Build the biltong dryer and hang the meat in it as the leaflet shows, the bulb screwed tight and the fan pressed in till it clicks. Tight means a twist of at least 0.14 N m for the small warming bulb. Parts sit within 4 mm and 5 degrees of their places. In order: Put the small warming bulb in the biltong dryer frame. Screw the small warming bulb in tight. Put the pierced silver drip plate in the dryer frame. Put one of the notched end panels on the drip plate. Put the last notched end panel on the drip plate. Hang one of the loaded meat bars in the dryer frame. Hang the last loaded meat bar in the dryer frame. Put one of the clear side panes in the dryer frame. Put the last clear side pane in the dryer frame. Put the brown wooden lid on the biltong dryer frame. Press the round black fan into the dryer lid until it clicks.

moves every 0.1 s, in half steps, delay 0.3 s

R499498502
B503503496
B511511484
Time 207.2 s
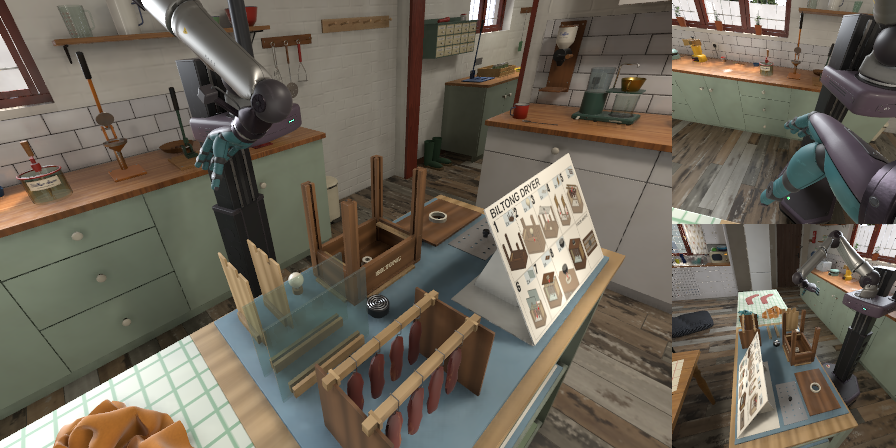C531 R425566420448583480446486583096t515488623i521606624m504606625r487607622l472604602e412476448

B522522469
B533531455
R509500504 B541538445
B545541439
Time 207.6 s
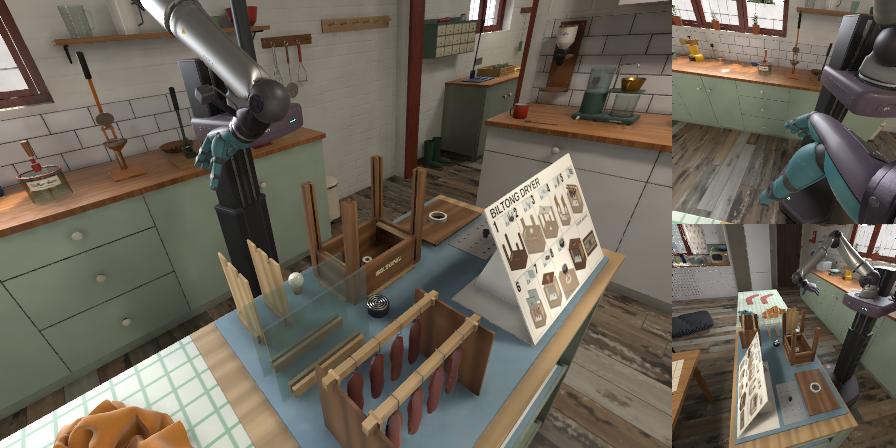C531 R425566421448583482449486585096t515488623i521606624m504606625r487607622l472604602e413476448

B545541439
B541537444
B533531454
B523522467
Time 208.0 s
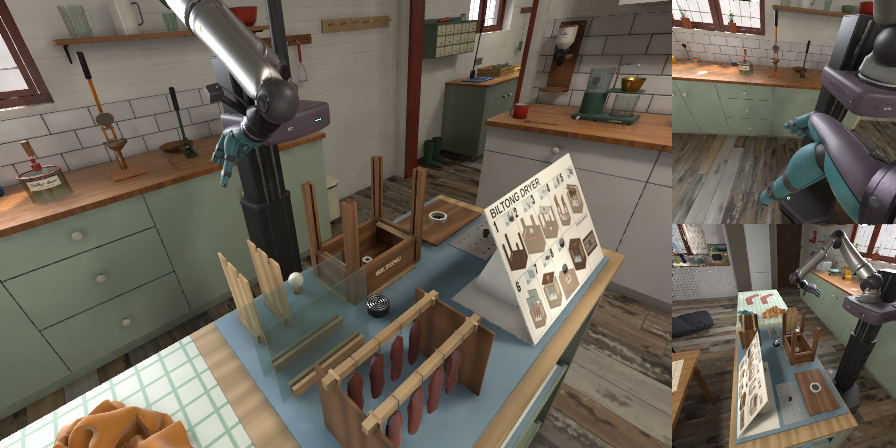C531 R432566425445583490463486592096t515488623i521606624m504606625r487607622l472604602e422476453

B512511483
hold
hold
hold
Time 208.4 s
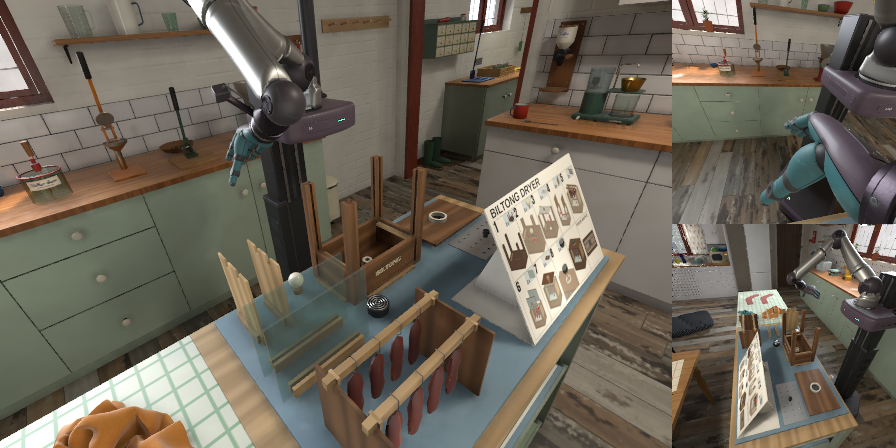C531 R438566426444583497474486596096t515488623i521606624m504606625r487607622l472604602e432476456

hold
hold
hold
hold
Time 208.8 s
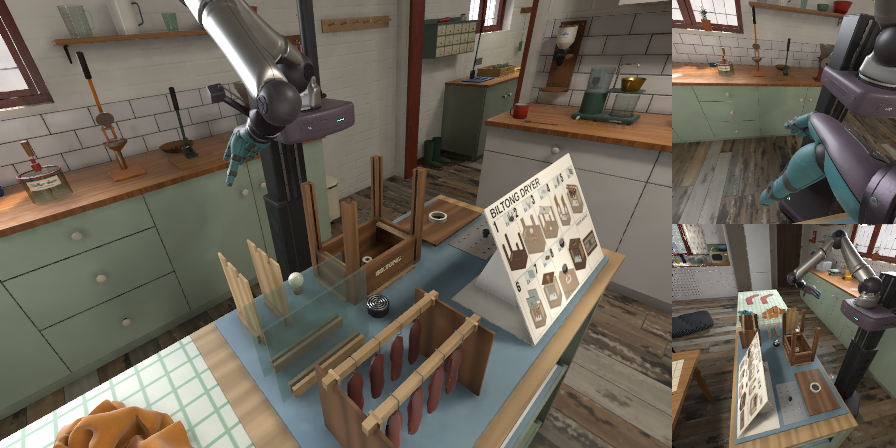C531 R436567426444583497474486596096t515488623i521606624m504606625r487607622l472604602e432476456

hold
R508490501498506500500e516488501
R520478499496514501500e532476503
R539460495492524501500e546466504
R558446492487534502500e558460506
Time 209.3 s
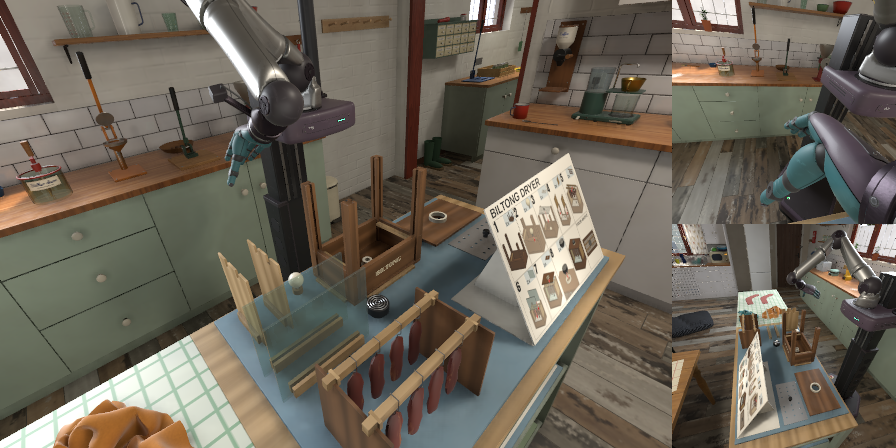C531 R437567426444583497474486596096t515488623i521606624m504606625r487607622l472604602e432476456

R571438490484542501500e554464505
R581436488482548501500
R588438487482550501500
R590440485484550501500
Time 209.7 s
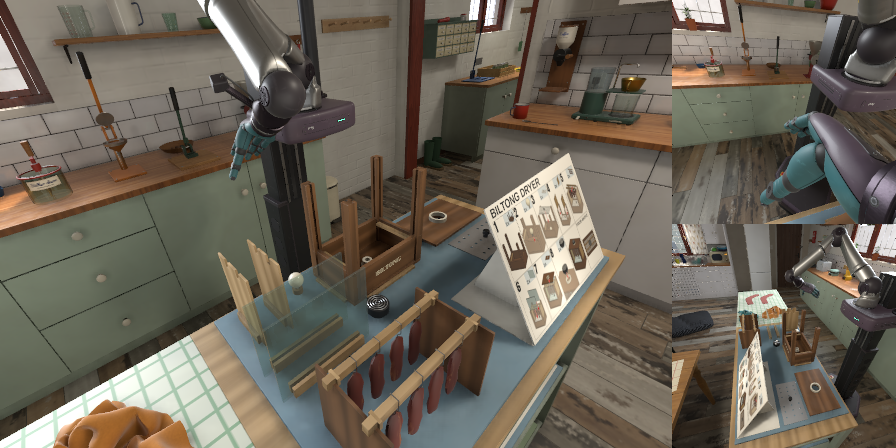C531 R441562425444583500484489598096t515488623i521606624m504606625r487607622l472604602e438472457

R592444485484550501500
R594446486484550501500
R596450486482550501500
R596452486482550501500
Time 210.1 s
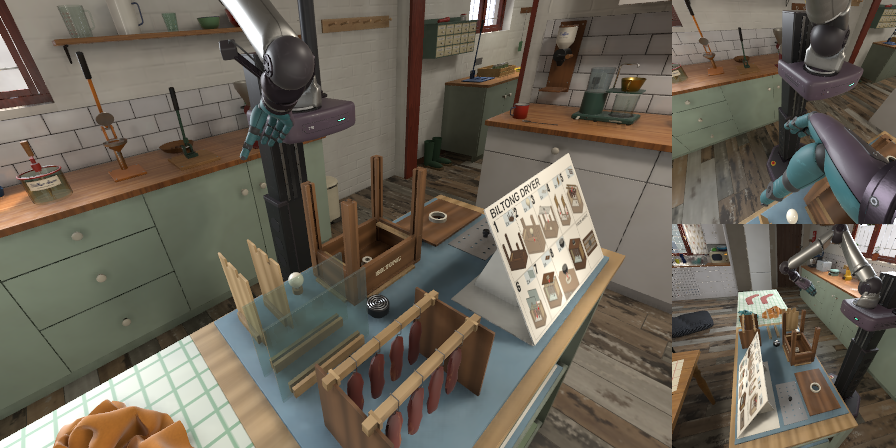C531 R455552423444582507510499599096t515488623i521606624m504606625r487607622l472604602e445468457

R598456486482550501500
R598458486484550501500
R598460486484550501500
R600462487484550501500
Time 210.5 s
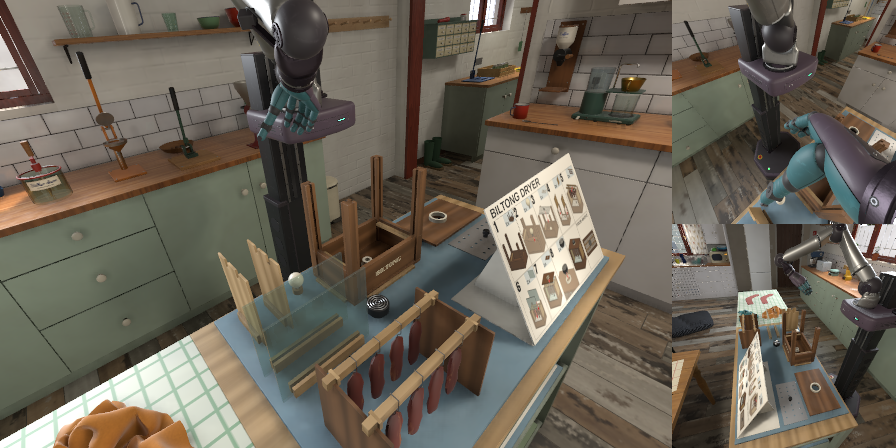C531 R470544421446583514537508593096t515488623i521606624m504606625r487607622l472604602e450467457

R600464485482548501500
R600466485482548501500
R602468485482550501500
R600470485482550501500
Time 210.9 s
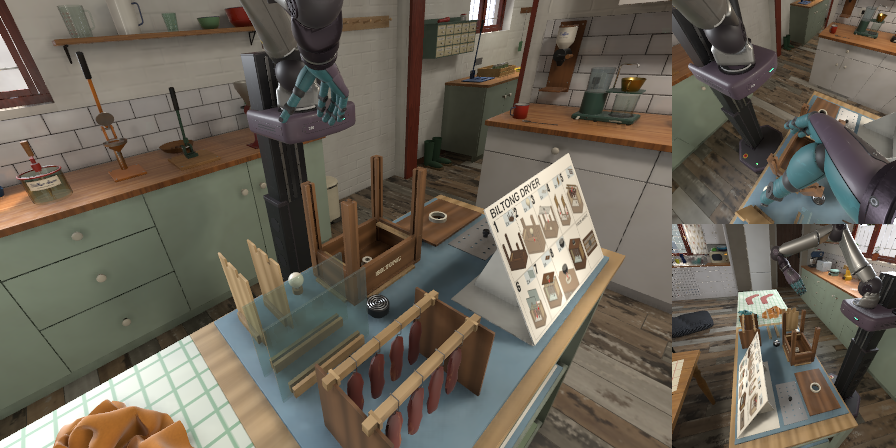C531 R485538418450584521560517578096t515488623i521606624m504606625r487607622l472604602e455465457

R602472485482550499500
R602472487482550499500
R602474487482550499500
R602474487482550501500
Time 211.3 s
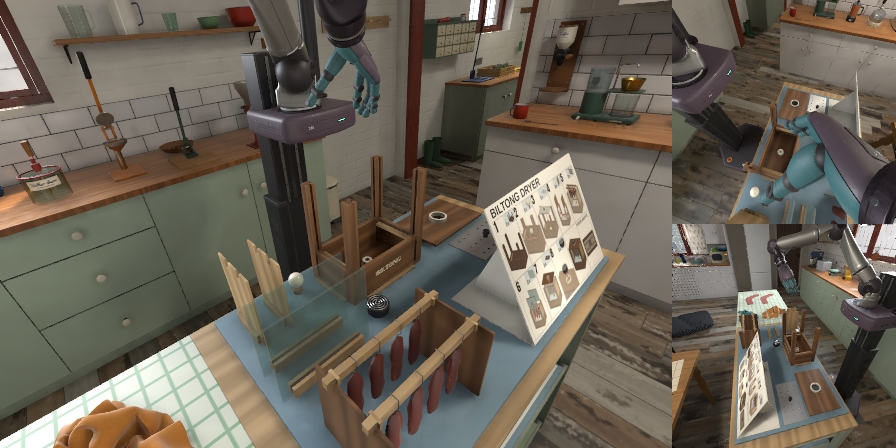C531 R500534416454585525576523560096t515488623i521606624m504606625r487607622l472604602e460464458

R602478485482550501500
R604478486482550501500
R604480486482550501500
R604482486482548501500
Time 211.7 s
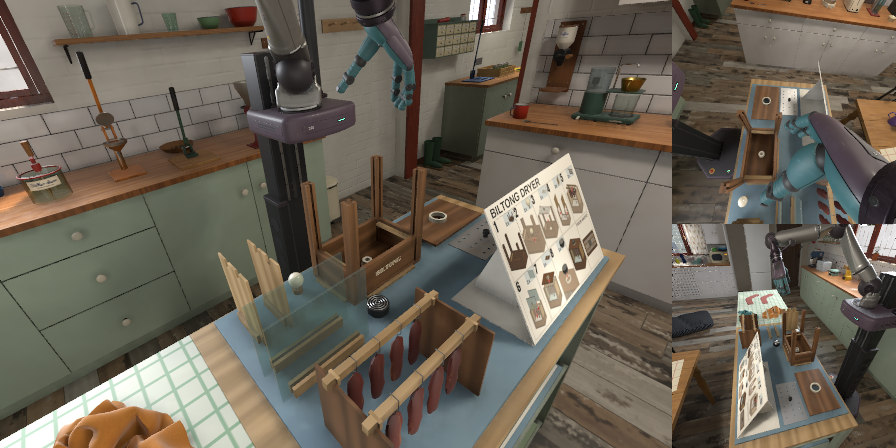C531 R518529413462588528590529532096t515488623i521606624m504606625r487607622l472604602e466462459

R604482486482548501500
R604484488482548501500
R604484486482550499500
R604486488482550499500
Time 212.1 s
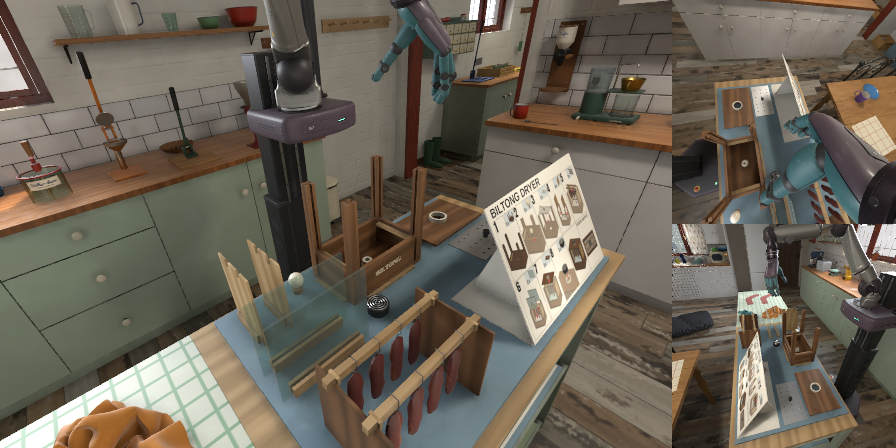C531 R535526411468590529595532503096t515488623i521606624m504606625r487607622l472604602e472460462

R604488486482550501500
R604488488482550501500
R604490488482550501500
R604492488482550501500
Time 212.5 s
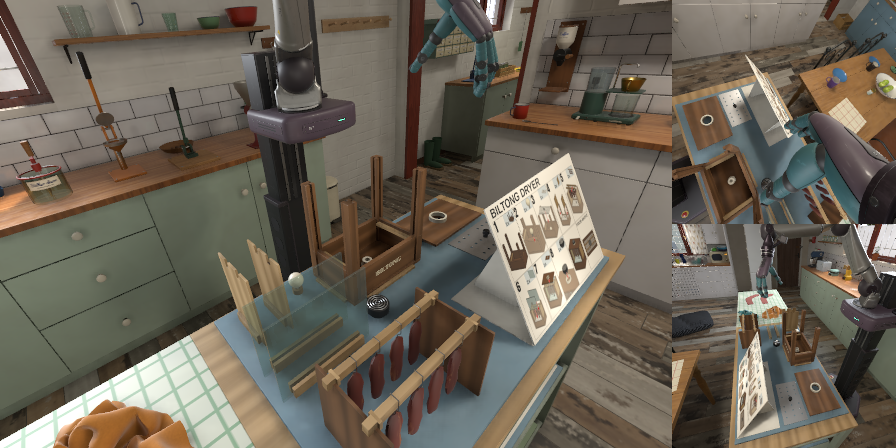C531 R550525409475593528592532479096t515488623i521606624m504606625r487607622l472604602e480459464

R602494487482548501500
R595494488484544501500
R579494491486536500500
R558496494488528500500
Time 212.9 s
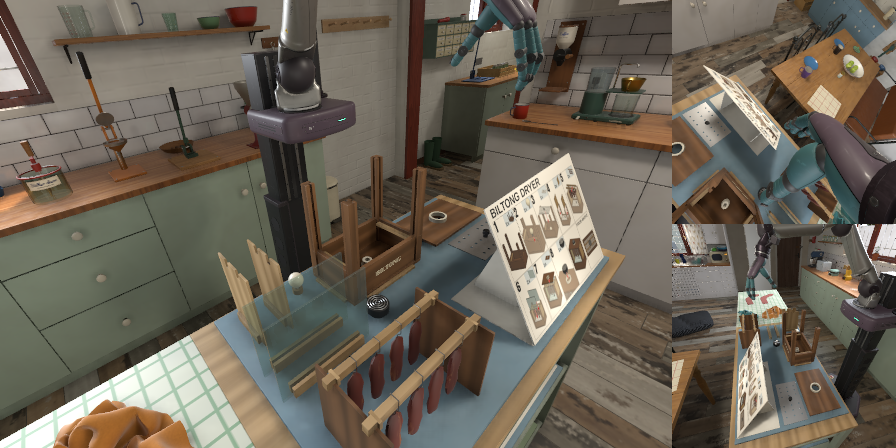C531 R567523406481595525583529452096t515488623i521606624m504606625r487607622l472604602e491459467

hold
R513498498
hold
hold
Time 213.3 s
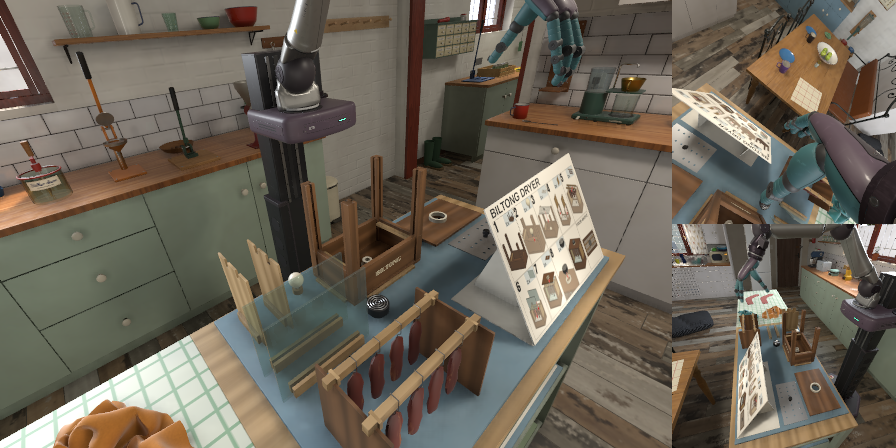C531 R583523404486597521568525431096t515488623i521606624m504606625r487607622l472604602e501463468

hold
hold
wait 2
R493498503
hold
